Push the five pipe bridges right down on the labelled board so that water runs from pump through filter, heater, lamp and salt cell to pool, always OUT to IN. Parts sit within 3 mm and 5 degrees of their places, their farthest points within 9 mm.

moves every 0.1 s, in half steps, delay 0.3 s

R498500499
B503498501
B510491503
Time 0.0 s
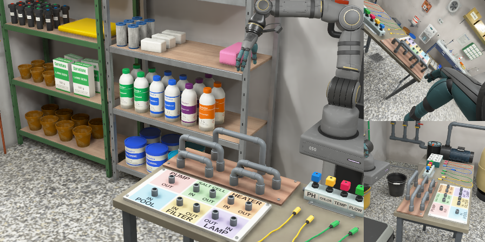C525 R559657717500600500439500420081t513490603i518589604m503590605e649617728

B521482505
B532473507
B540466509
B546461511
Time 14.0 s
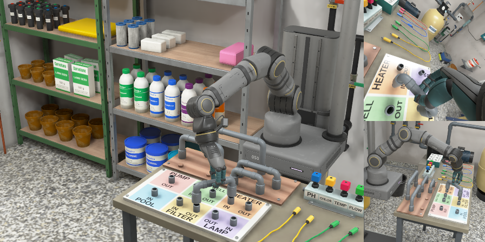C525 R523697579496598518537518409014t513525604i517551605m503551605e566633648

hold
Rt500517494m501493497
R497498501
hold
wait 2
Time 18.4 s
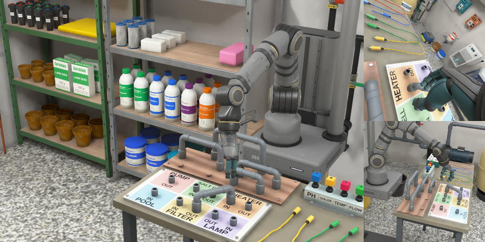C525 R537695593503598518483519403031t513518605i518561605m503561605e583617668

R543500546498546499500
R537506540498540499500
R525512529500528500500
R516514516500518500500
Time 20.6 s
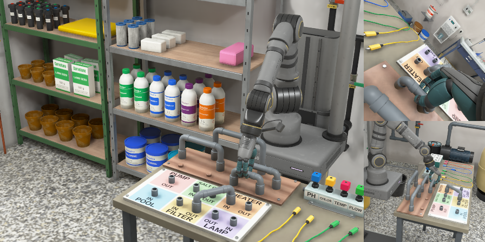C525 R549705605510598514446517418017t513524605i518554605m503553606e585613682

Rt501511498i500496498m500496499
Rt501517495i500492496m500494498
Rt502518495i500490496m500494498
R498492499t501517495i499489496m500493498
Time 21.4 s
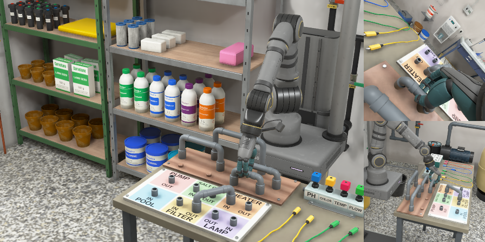C525 R549704605510598514446517418014t513525604i517551605m504552605e585613682

R492440465500464500500
R492452458500456500500
R492464454500452500500
R492472451500450500500
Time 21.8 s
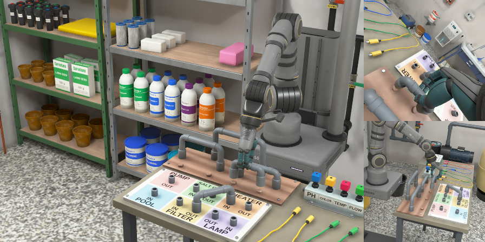C525 R548695602508598516455517412014t513525604i517551605m504551605e585613684

R492476451500450500500
R492478451500450500500
R492478451498450499500
R491480453498448499500
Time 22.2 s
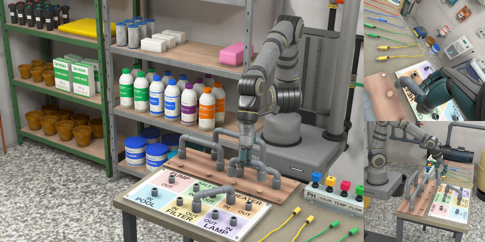C525 R547690596504598517476518404014t513525604i517551605m504551605e585614679

R491480453498448499500e494524439
R492480454500448500500
R492480454500450500500
R492480454500450500500
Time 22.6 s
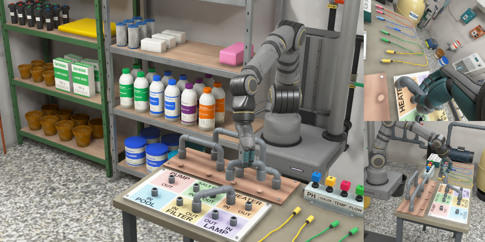C525 R545686587499598518507518402014t513525604i517551605m504551605e584617667

R491484456498450499500
R491488456498450499500
R490494457498450499500
R491500460500450500500
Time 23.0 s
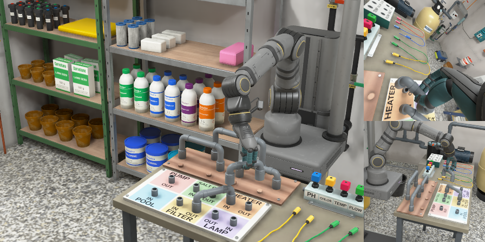C525 R544683580495598517531518407014t513525604i517551605m504551605e582621659

R491508460500450500500
R492520463500450500500
R492534465498450499500
R494550471498454499500
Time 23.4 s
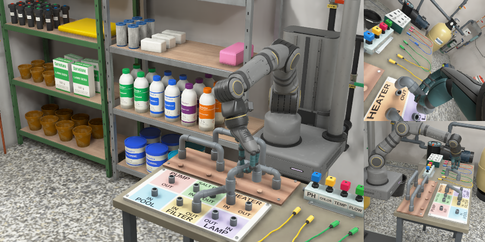C525 R543683574490598515556518419014t513525604i517551605m504551605e577627650

R496564479500460500500
R498566487500470500500
R499554495499480502500
R498534499
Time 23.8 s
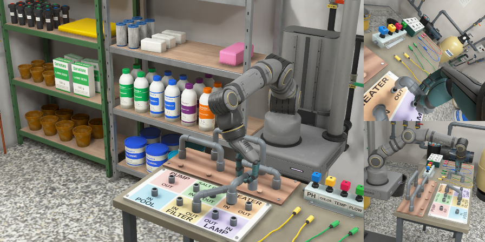C525 R542688568487598511575517437014t513525604i517551605m504551605e570637642

hold
R499506502500498500500
hold
hold
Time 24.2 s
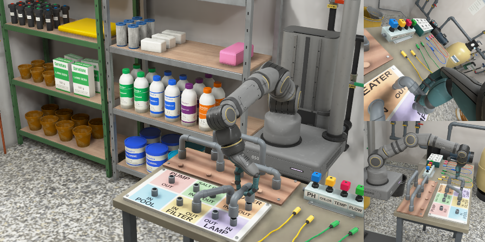C525 R541697567485598510582518445014t513525604i517551605m504551605e568642639

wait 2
R499500502501496503500
R501502503501494503500
R501506503501492503500
R501510503501496503500
